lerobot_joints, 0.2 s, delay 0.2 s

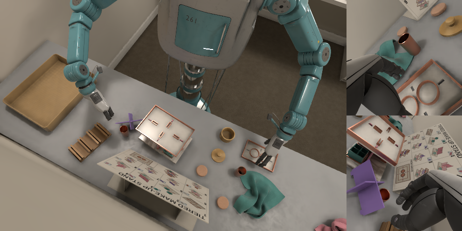R joints 39 53 -53 81 90 -50 -49, 472 -294 156, 0 0 -100, 54 84 0, 19, tips 15 30 125, 24 64 125, 6 64 126. L joints -7 51 -14 82 60 -29 -14, 376 446 46, 0 -1 -100, -99 17 0, 96, tips 16 12 123, 24 -106 124, 7 -106 126. Torso joints 471. Base. Camera 798 73 1009, -43 -9 -90, -31 95 6
{"right_j1.pos": 39.4, "right_j2.pos": 52.6, "right_j3.pos": -53.2, "right_j4.pos": 81.3, "right_j5.pos": 89.9, "right_j6.pos": -49.5, "right_j7.pos": -48.8, "right_grip.pos": 20, "right_thumb_x.pos": 14.9, "right_thumb_y.pos": 29.6, "right_thumb_z.pos": 124.7, "right_index_x.pos": 23.6, "right_index_y.pos": 63.9, "right_index_z.pos": 125.3, "right_middle_x.pos": 5.9, "right_middle_y.pos": 63.9, "right_middle_z.pos": 125.6, "left_j1.pos": -6.7, "left_j2.pos": 50.8, "left_j3.pos": -14.1, "left_j4.pos": 82.0, "left_j5.pos": 60.3, "left_j6.pos": -29.2, "left_j7.pos": -13.5, "left_grip.pos": 100, "left_thumb_x.pos": 15.6, "left_thumb_y.pos": 11.7, "left_thumb_z.pos": 122.8, "left_index_x.pos": 23.6, "left_index_y.pos": -106.3, "left_index_z.pos": 124.1, "left_middle_x.pos": 6.6, "left_middle_y.pos": -106.3, "left_middle_z.pos": 125.5, "t1.pos": 471.3, "forward.pos": 0.0, "left.pos": 0.0, "turn_left.pos": 0.0}

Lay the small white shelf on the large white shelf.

{"right_j1.pos": 38.9, "right_j2.pos": 52.9, "right_j3.pos": -52.7, "right_j4.pos": 80.4, "right_j5.pos": 90.8, "right_j6.pos": -49.5, "right_j7.pos": -50.1, "right_grip.pos": 20, "right_thumb_x.pos": 15.0, "right_thumb_y.pos": 30.3, "right_thumb_z.pos": 124.7, "right_index_x.pos": 23.8, "right_index_y.pos": 63.6, "right_index_z.pos": 125.5, "right_middle_x.pos": 5.9, "right_middle_y.pos": 63.8, "right_middle_z.pos": 125.5, "left_j1.pos": -6.1, "left_j2.pos": 49.8, "left_j3.pos": -14.6, "left_j4.pos": 80.4, "left_j5.pos": 60.1, "left_j6.pos": -28.4, "left_j7.pos": -14.2, "left_grip.pos": 100, "left_thumb_x.pos": 15.6, "left_thumb_y.pos": 11.9, "left_thumb_z.pos": 122.8, "left_index_x.pos": 23.5, "left_index_y.pos": -106.3, "left_index_z.pos": 124.2, "left_middle_x.pos": 6.5, "left_middle_y.pos": -106.5, "left_middle_z.pos": 125.5, "t1.pos": 471.4, "forward.pos": 0.0, "left.pos": -0.1, "turn_left.pos": 0.0}
